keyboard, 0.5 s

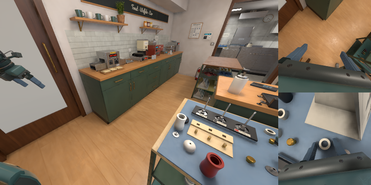R 616 436 166, 47 88 -7, -13 -1 -99, 53. L -590 227 464, 8 92 38, 98 -1 -18, 110. Base. Camera 1311, 0 51 86, 100 0 0

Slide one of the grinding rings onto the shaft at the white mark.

R> x38
